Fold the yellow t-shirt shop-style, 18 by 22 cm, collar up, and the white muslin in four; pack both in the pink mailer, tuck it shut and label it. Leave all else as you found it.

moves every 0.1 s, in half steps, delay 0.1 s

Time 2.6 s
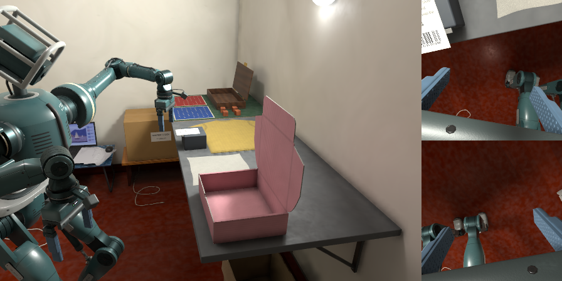C523 R415633407501600500477500403110e349590373 L449627588500600501476500403110e387571630

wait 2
B502503502
B503506504
B505510505
B506512506
B508515508
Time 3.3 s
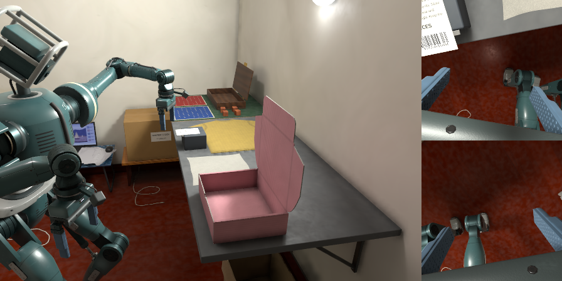C523 R419633410501600500478500402110e352590375 L450627592500600501477501403110e388571633

B509518510
B510520512
B511523513
B513525514
B514527516
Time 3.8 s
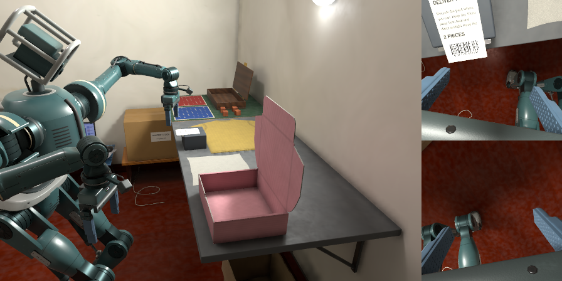C523 R431633423501600500482500402110e365590384 L454627606500600501482501402110e390571644

B515529517
B515532518
B516534518
B517535519
B518536520
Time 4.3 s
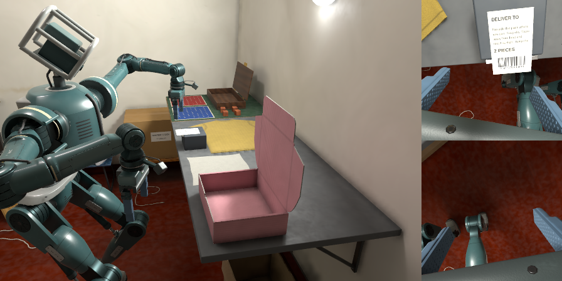C523 R448633445501600500489500401110e385590401 L459627629500600500488500401110e392571662

B518537521
B519538522
B519538522
B519538522
B519539522
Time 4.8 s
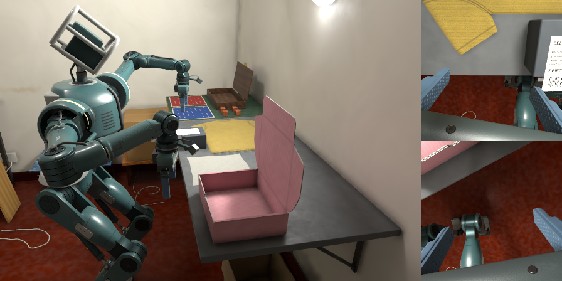C523 R468633473501600500497500400110e408590424 L463627657500600500497500400110e394571684

B519539522
B519539522
B519538521
B519537521
B518536521
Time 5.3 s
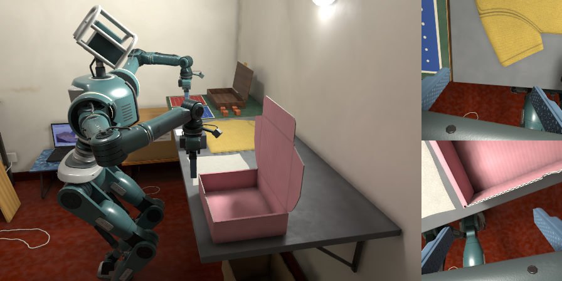C523 R485633503501600500506500400110e430590449 L465627686500600500505500400110e394571707

B517535520
B517534519
B516532518
B515530517
B514528516
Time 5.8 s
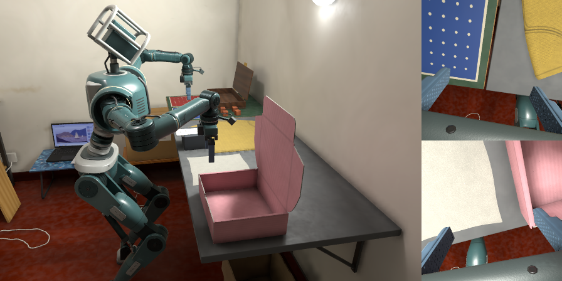C523 R499633530501600500513500401110e448590473 L465627712500600500513500401110e392571727

B513526514
B512524513
B511521512
B509518511
B508516509
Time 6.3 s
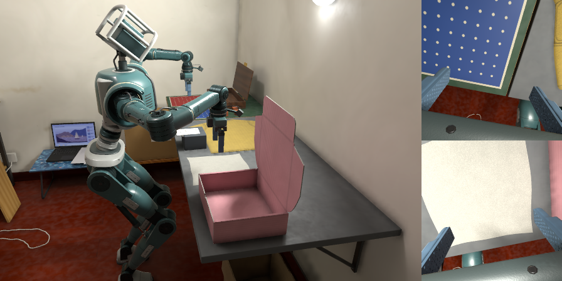C523 R507633550501600500518500402110e459590491 L463627730500600500518500402110e390571742

B507513507
B505510506
B503507504
B502504502
hold
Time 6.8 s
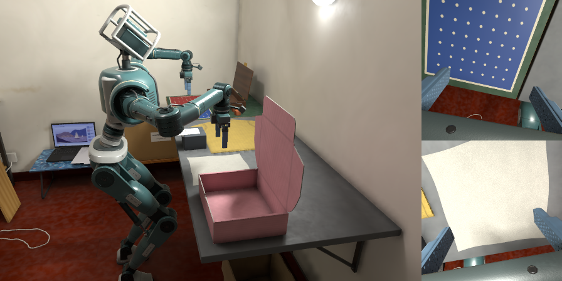C523 R510633559501600500521500402110e464590500 L462627737500600500520500402110e388571749

hold
hold
hold
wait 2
L498502499
L494506498498502499500
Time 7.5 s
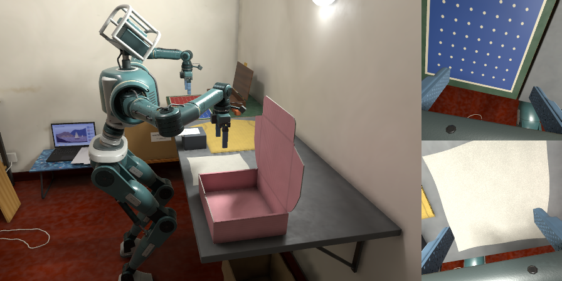C523 R510633559501600501521500402110e465590500 L462627738500600500520500402110e388571750

L490510499496502501500
L489516496494504500500e488522504
L486522491492506499500e484528505
L484526486489510501500
L486532479489512501500
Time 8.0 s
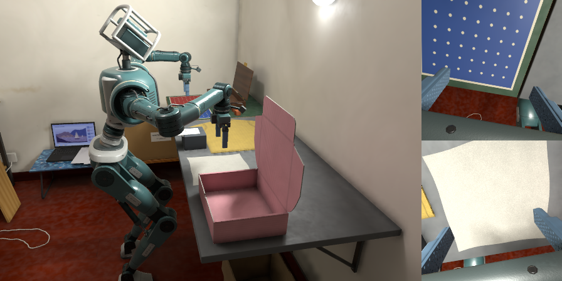C523 R510633559501600501521500402110e465590500 L460631736500600496517496402110e385577751

L489536471487516500500
L492536460485520499500e497564508
L498536449486526497500e509572505
L504534438486530497500e524572504
L509532427484536497500e536570499
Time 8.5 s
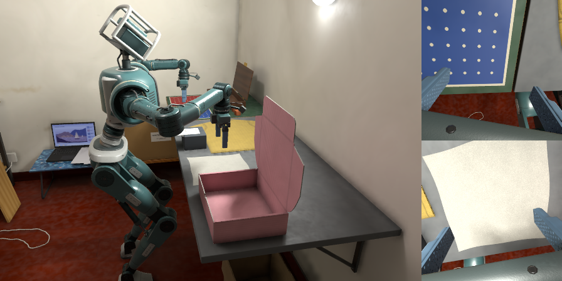C523 R510633559501600501521500402110e465590500 L457640727499599483499483401110e385593753

L516524419487542494500e547566497
L516518413490544492500e555560493
L518510407492548491500e566552490
L518504409497552491500e576540487
L515498412499554489500e579526484
